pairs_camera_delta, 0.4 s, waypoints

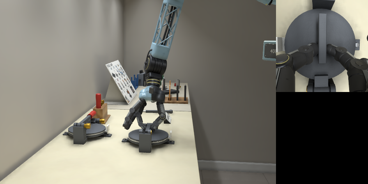R 46 147 1360, -12 96 -26, -99 -8 15, 9, tips 0 -17 175, 30 96 176, 0 15 178, -30 98 176. Camera 1345, 0 -99 -17

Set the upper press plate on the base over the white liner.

position x=+1 y=-3 z=-1 rotation rx=+0.0 ry=+0.1 rz=+0.2 grip=-9 thumb thumb_x=+0 thumb_y=+31 thumb_z=-17 index index_x=+0 index_y=+0 index_z=+0 middle middle_x=+0 middle_y=-47 middle_z=-31 ring ring_x=+0 ring_y=+0 ring_z=+0
